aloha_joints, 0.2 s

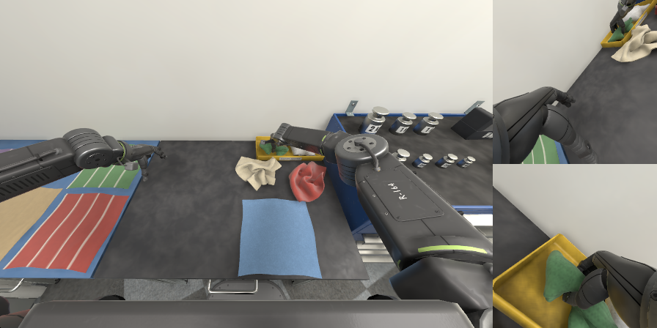R joints 79 13 -116 45 -114 33 -123, 712 -131 820, 4 0 -100, 100 0 4, 18, tips 13 22 105, 18 53 105, 3 53 105, -11 48 103, -23 48 92. L joints 100 81 -111 120 66 -47 34, 480 311 962, 0 0 -100, -97 26 0, 81, tips 13 10 103, 20 -89 104, 5 -89 105, -8 -34 56, -17 -33 50. Torso joints 730. Base. Head 0 50. Camera 131 1 1396, 64 0 -77, 0 -100 0
[1.748, 1.405, -1.936, 2.097, 1.151, -0.821, 0.595, 1.00, 0.013, 0.010, 0.103, 0.020, -0.089, 0.104, 0.005, -0.089, 0.105, -0.008, -0.034, 0.056, -0.017, -0.033, 0.050, 1.385, 0.231, -2.024, 0.787, -1.981, 0.579, -2.144, 0.22, 0.013, 0.022, 0.105, 0.018, 0.053, 0.105, 0.003, 0.053, 0.105, -0.011, 0.048, 0.103, -0.023, 0.048, 0.092, 0.730, 0.000, 0.000, 0.000, -0.001, 0.874]

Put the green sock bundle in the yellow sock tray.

[1.748, 1.405, -1.936, 2.096, 1.151, -0.821, 0.595, 1.00, 0.013, 0.011, 0.103, 0.020, -0.089, 0.104, 0.005, -0.089, 0.105, -0.008, -0.034, 0.056, -0.017, -0.033, 0.050, 1.383, 0.232, -2.030, 0.791, -2.000, 0.571, -2.123, 0.54, 0.013, 0.005, 0.106, 0.018, 0.072, 0.108, 0.003, 0.074, 0.107, -0.011, 0.071, 0.105, -0.025, 0.068, 0.093, 0.730, 0.000, 0.000, 0.000, 0.001, 0.874]
